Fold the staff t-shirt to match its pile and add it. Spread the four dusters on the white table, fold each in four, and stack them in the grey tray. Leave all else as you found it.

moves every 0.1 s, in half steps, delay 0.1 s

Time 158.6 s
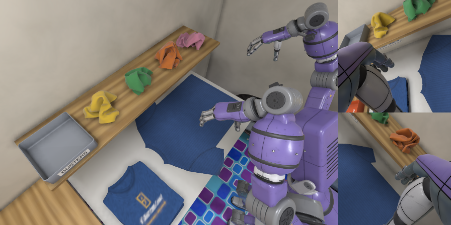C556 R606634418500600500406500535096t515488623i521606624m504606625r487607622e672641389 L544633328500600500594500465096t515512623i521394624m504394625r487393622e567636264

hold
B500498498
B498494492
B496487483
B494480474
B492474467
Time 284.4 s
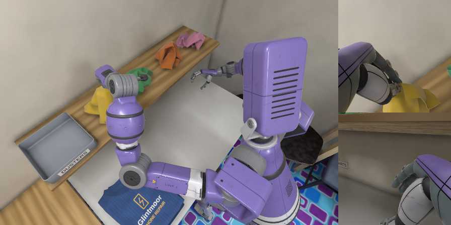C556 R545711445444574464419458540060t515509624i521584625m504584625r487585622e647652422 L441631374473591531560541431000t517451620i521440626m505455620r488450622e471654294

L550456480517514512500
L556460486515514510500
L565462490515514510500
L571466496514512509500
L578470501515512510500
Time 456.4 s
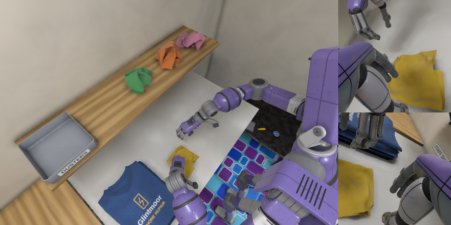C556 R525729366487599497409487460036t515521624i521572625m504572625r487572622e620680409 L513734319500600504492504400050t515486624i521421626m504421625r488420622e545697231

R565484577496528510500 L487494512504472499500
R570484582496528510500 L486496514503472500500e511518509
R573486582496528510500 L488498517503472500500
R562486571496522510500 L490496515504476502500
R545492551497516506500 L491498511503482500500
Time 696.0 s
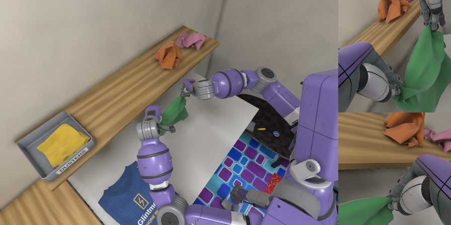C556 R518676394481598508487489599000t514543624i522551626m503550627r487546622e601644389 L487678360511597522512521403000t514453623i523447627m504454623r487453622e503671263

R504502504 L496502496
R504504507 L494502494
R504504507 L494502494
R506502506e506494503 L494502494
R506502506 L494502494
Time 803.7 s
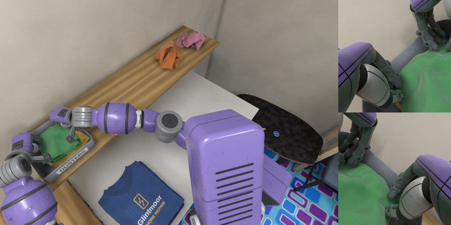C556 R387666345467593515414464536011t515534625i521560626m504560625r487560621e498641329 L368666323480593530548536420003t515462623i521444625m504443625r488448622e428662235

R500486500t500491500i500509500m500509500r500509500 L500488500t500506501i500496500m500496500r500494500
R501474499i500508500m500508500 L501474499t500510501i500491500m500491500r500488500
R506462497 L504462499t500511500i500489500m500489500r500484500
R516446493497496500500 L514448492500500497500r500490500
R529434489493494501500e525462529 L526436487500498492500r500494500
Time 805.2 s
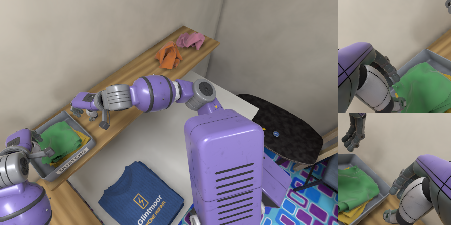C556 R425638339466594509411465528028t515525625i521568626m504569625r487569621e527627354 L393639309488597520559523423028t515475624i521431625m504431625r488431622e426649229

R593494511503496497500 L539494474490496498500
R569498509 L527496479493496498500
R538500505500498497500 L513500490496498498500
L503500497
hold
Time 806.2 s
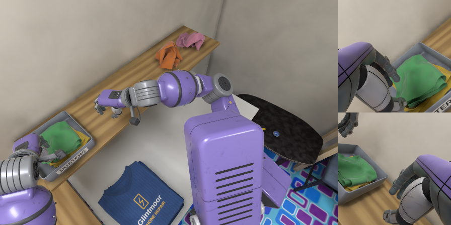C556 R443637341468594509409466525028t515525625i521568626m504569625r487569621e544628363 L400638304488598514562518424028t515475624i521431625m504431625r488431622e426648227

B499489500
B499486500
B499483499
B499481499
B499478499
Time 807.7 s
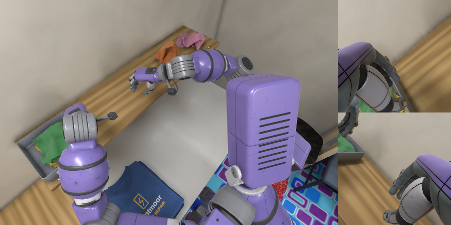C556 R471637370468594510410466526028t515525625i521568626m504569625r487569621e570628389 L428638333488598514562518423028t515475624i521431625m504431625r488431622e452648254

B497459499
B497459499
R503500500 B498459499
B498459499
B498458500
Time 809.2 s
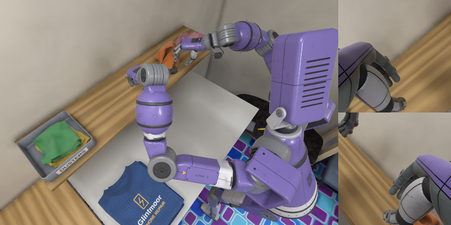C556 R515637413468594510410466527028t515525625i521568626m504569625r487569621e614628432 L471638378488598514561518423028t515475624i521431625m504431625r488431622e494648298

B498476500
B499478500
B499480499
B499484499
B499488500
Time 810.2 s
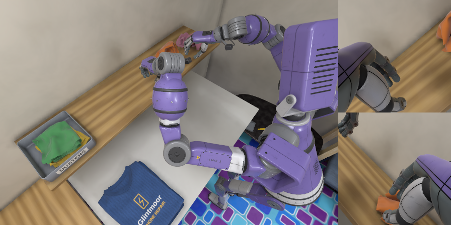C556 R526637425468594510410466527028t515525625i521568626m504569625r487569621e626628444 L482638389488598514561518423028t515475624i521431625m504431625r488431622e506648310

hold
hold
hold
hold
hold
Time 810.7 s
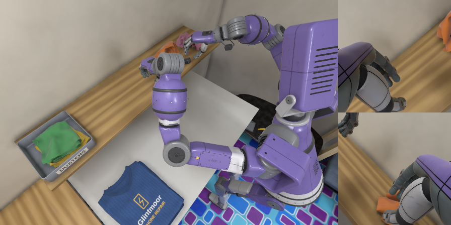C556 R525637424468594510410466527028t515525625i521568626m504569625r487569621e626628444 L482638389489598514561518423028t515475624i521431625m504431625r488431622e506648310

R508502512 L506502506501506501500
R518504524 L511504514503510500500
R531506542499502499500 L519508523504518502500
R540506551 L522508529506522503500
R544508555500502497500 L525510532506524503500
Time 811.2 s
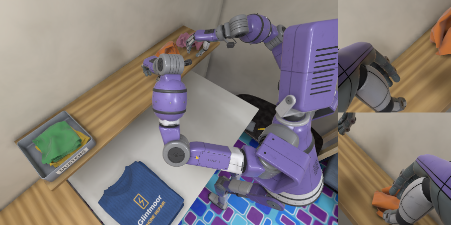C556 R530638430468594510410467528028t515525625i521568626m504569625r487569621e630630446 L484639392489598517553520418028t515475624i521431625m504431625r488431622e506649311

R542508556500502497500 L525508532506526503500
R542510556499504496500e548514510 L525510532507526502500
R541508555e545510507 L523510530507524502500
R534506545e538510505 L521508525506520503500
R526504533e528508504 L515506519504514502500
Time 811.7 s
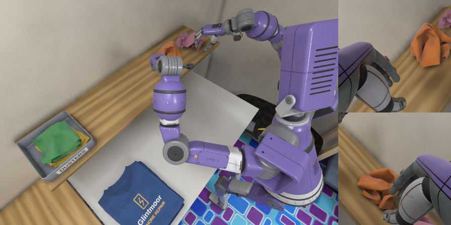C556 R541640444470595510410469530028t515525625i521568626m504569625r487569621e642634449 L491641400491597525534526409028t515475624i521431625m504431625r488431622e506653314

R514502517 L507504510503508500500
R503500506500502500500
hold
L500500500
hold
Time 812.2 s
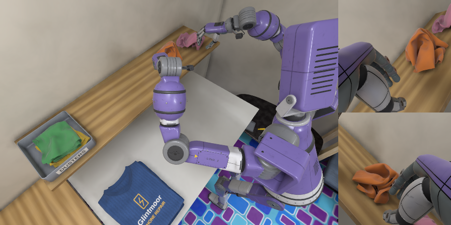C556 R543640448471595510410469531028t515525625i521568626m504569625r487569621e646635449 L492642402492596527529528408028t515475624i521431625m504431625r488431622e506655314

hold
B504500501
B512500503
B520500504
B520500504
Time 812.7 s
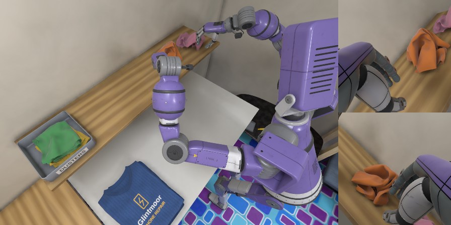C556 R541640448470595510410469530028t515525625i521568626m504569625r487569621e644635450 L490641403492596527529528409028t515475624i521431625m504431625r488431622e505655315

B511500502
hold
hold
hold
R497502503
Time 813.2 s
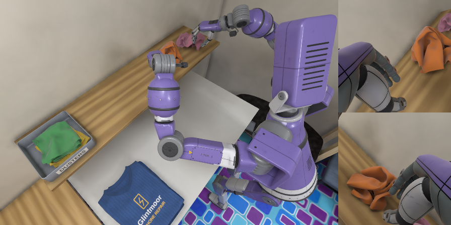C556 R537640451470595510410469530028t515525625i521568626m504569625r487569621e639635454 L487641405491596527530528409028t515475624i521431625m504431625r488431622e501655318

hold
hold
hold
L507502510499494499500r500502500
L509508524496486496500t500494499i500503500m500502500
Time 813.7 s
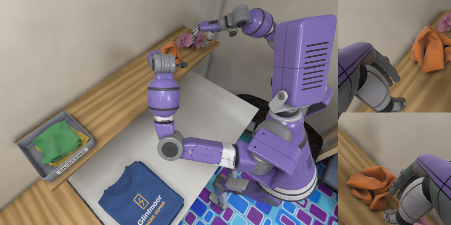C556 R537640451471595510410469530028t515525625i521568626m504569625r487569621e639635454 L486642405492596526530528409028t515475624i521431625m504431625r488431622e501655318

L516514540493478493500t500499500i500502500
L519518549493472493500t500494499i500503499
L520522550492470491500t501486497i499508498m500504499
L517526550492470491500t500499500i500501500m500501500
L516528548492470491500t499506501i500497501m500499500
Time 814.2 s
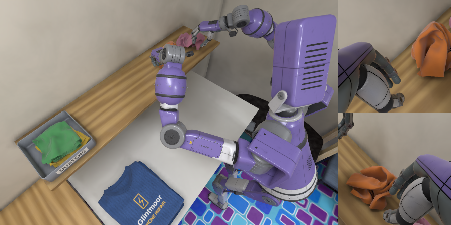C556 R537640451471595510410469530028t515525625i521568626m504569625r487569621e639635454 L491646416494598518551519416013t516464622i521438624m504435625r488433622e504652328

L514530547490470493500
L513532546490470493500
L513536546492470491500
L513542543493472493500
L512548541494474494500
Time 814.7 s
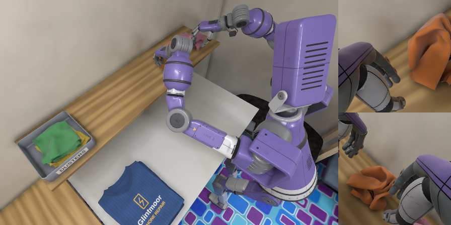C556 R537640451471595510410469530028t515525625i521568626m504569625r487569621e639635454 L494655428498600509573508432025t514473624i521433625m504433625r488433622e510650342

L507554540493474493500
L502550537496476493500
L496538534497482494500
L489520527497488497500
L484510524
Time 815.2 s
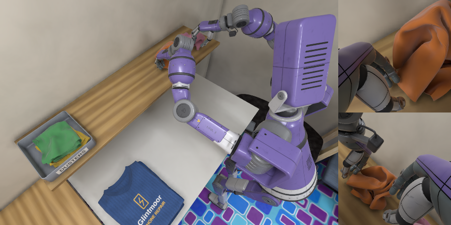C556 R537640451471595510410469530028t515525625i521568626m504569625r487569621e639635454 L495667437502600505585500448025t514473624i521433625m504433625r488433622e517652353

L478506523
L475504523
L478500521
L484500515
L488500511
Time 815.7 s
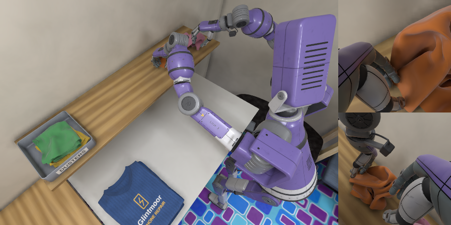C556 R537640451471595510410469530028t515525625i521568626m504569625r487569621e639635454 L490668443503600504586500449025t514473624i521433625m504433625r488433622e522648359

Lr500502500
Lt501495499i500503499m500501500r500505500
L500500500t501490498i500505499m500502499
Lt501488497i500506498m500503499
Lt500504502i500498501m500499501r500496500
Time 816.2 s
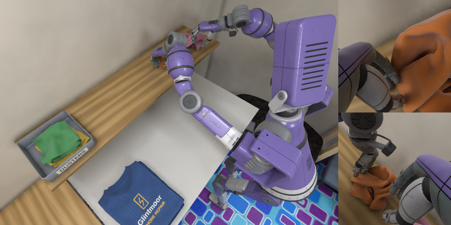C556 R537640451471595510410469530028t515525625i521568626m504569625r487569621e639635454 L489668444502600504586500449016t515467623i521437624m504434624r488437622e523647360

Lt500508502
Lm500498501
hold
Li500499500
hold
L500504500
hold
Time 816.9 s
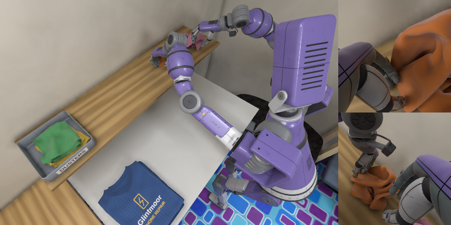C556 R537640451471595510410469530028t515525625i521568626m504569625r487569621e639635454 L489668444502600504586500449024t515473624i521434625m504433625r488433622e523647360

L500504500
hold
L500500500
hold
L500500500
L500504500
L500506497
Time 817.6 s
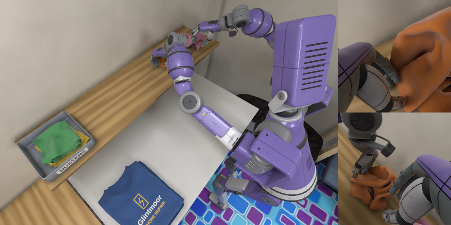C556 R537640451471595510410469530028t515525625i521568626m504569625r487569621e639635454 L489668444502600504586500449024t515473624i521433625m504433625r488433622e523647360

L500504494
L499502490
L498502486
L498502480
L496500476
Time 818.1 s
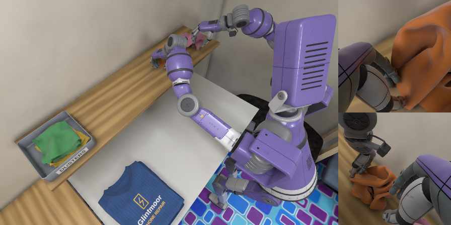C556 R537640451471595510410469530028t515525625i521568626m504569625r487569621e639635454 L489669441502600504586500449024t515473624i521433625m504433625r488433622e521649358

L495500472
L494500470
L492500466
L492500463
L494502464
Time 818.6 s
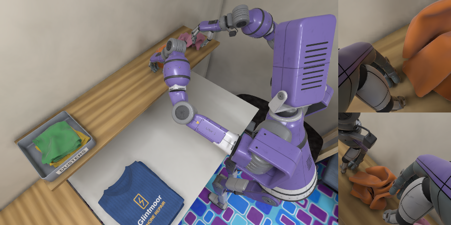C556 R537640451471595510410469530028t515525625i521568626m504569625r487569621e639635454 L487669434502600504586501449024t515473624i521433625m504433625r488433622e516653351

L495500472
L498500483
L499500493
hold
hold
L503490506501496499500
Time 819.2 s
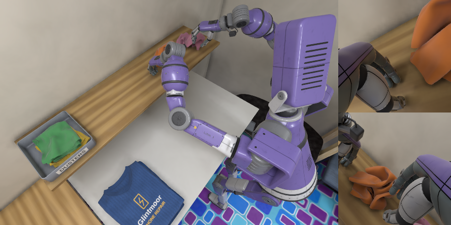C556 R537640451471595510410469530028t515525625i521568626m504569625r487569621e639635454 L486669428502600504586500449024t515473624i521433625m504433625r488433622e512655346

L504480513503494497500
L508474523504490499500
L509476533506486497500
L513484546506484494500
L513492554506484494500
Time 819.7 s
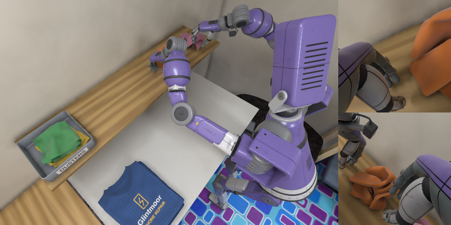C556 R537640451471595510410469530028t515525625i521568626m504569625r487569621e639635454 L488665433504600507589500455024t515473624i521433625m504433625r488433622e515651351

L512500547506486497500
L506502533506490497500
L502512517504494499500
L500520506
L500524500
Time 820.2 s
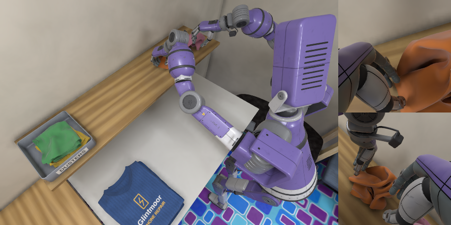C556 R537640451471595510410469530028t515525625i521568626m504569625r487569621e639635454 L490665443507599512593498465024t515473624i521433625m504433625r488433622e523647360

L499522499
L500512500
hold
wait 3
L500502500
L500504500
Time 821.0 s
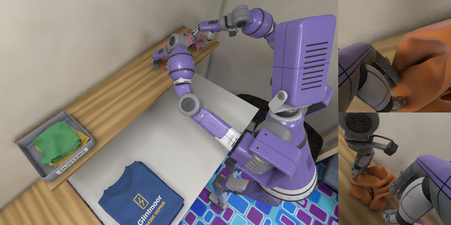C556 R537640451471595510410469530028t515525625i521568626m504569625r487569621e639635454 L490669443506599513593499465024t515473624i521433625m504433625r488433622e522650359

L500506500
L500506500
L500506500
L500506500t499501500
hold
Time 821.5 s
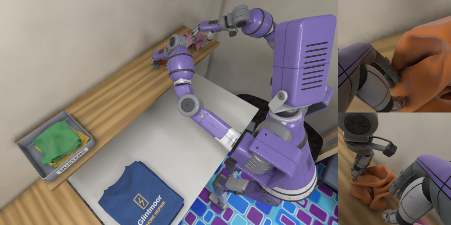C556 R537640451471595510410469530028t515525625i521568626m504569625r487569621e639635454 L490670443506599513593499465024t515473624i521433625m504433625r488433622e522651359

hold
hold
L501506501
Lt500500501
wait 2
L500506500499500499500t500501500
hold
Lm501499501
hold
L499506496
L496506487t500502500
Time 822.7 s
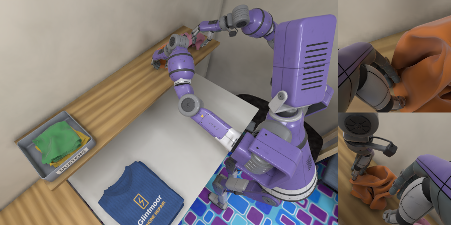C556 R537640451471595510410469530028t515525625i521568626m504569625r487569621e639635454 L490670443506599512594499465024t515473624i521433625m505434625r488433622e522651359

L492506480m499499501
L489508471t499501500
L488508470
L488510470m499498502
L488510470
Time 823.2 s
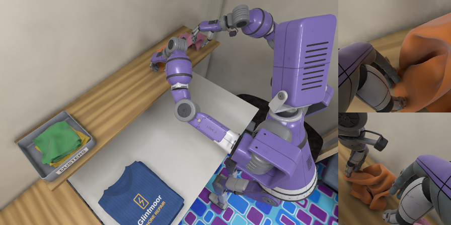C556 R537640451470595510410469530028t515525625i521568626m504569625r487569621e639635454 L488670437506599513593499464025t516474624i521433625m504435625r488433622e518653355

L488510470m499497502
L487510469
L487510469m500496502
L489512474m500495502
L492512483t498500500
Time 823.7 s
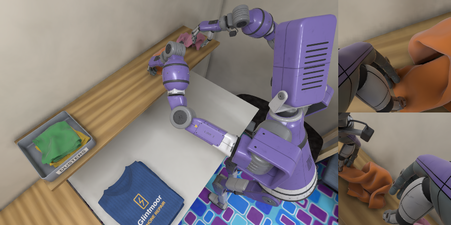C556 R537640451470595510410469530028t515525625i521568626m504569625r487569621e639635454 L485670430506599513594499465024t515474624i521433625m504435625r488433622e514656349

L495510489m499494502
hold
Lt499500500
Lm499494502
Lt500499500
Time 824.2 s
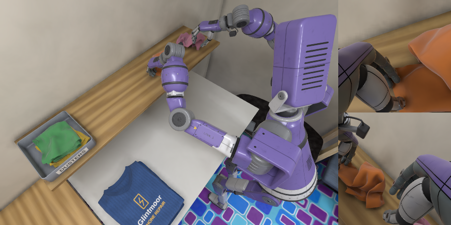C556 R537640451471595510410469530028t515525625i521568626m504569625r487569621e639635454 L485670429506599513593499464025t514474624i521433625m504434625r488433622e513657347

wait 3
L500510494499496499500
L503510486499492499500
L508510479499486499500m500495502
L513510473499482499500t500501500
L516510474499480499500m500498502
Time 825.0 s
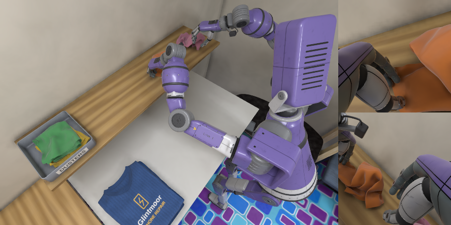C556 R537640451471595510410469530028t515525625i521568626m504569625r487569621e639635454 L486669426505599513595499469025t515472624i521433625m504431625r488433622e512658346

L518510475497480497500
L522510477497480497500m499500502
L523510478497480497500m499502501
L525510479497480497500
L526510481497480497500m500503500
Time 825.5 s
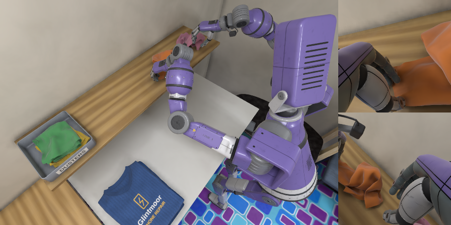C556 R537640451471595510410469530028t515525625i521568626m504569625r487569621e639635454 L490669420502599514599500486027t515473624i521433625m504429626r488433622e512660345

L523510486497484497500
L517508492499488499500m500502500
L510508493500492497500m499502501
hold
hold
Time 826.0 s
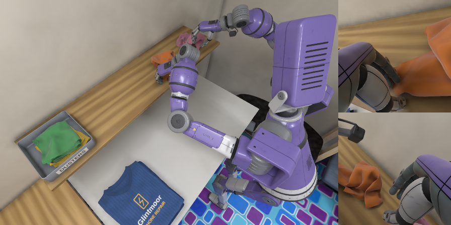C556 R537640451471595510410469530028t515525625i521568626m504569625r487569621e639635454 L495669417500599514600500499025t515473624i521433625m504433625r488433622e511658344

Lm500500501
Lm500499501e495488491
L500500500500500500500t500502500i500498500m500497501r500498500e500498500
L500498500m500496501e500496500
L501494501499502499500m500496500e497484497
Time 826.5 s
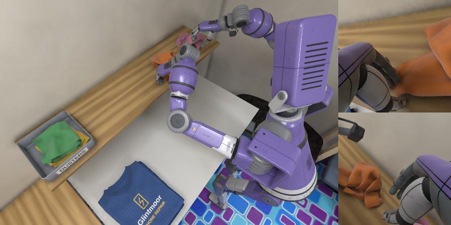C556 R537640451471595510410469530028t515525625i521568626m504569625r487569621e639635454 L495669417501599514600499499025t515474624i521433625m504434626r488432622e511657344

L500488500499504499500m500496500e494472494
L500482500499510499500m500499499e495474491
L499480499500520500500m500501499e489474480
L496484498499532501500e485474473
L493486498499536501500e484476466
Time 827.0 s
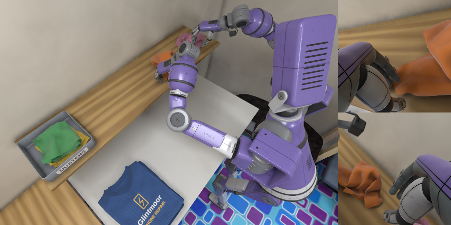C556 R537640451470595510410469530028t515525625i521568626m504569625r487569621e639635454 L495666417502599513600499491029t514475624i521431625m504430625r488431622e509651341

L493486498499538501500e485484467
L494488497500538500500e488494473
L492490497499540499500e489502474
L490490496499538501500e491500476
L490494496499538501500
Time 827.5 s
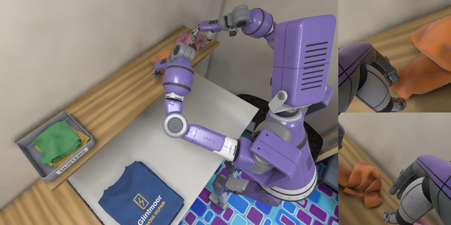C556 R537640451470595510410469530028t515525625i521568626m504569625r487569621e639635454 L493663417505599510591499459029t514475624i521431625m504431625r488431622e506648334

L490494496499538501500
L492494497499538499500
L492496497499538499500
L493498498499536501500
L494500497499536501500
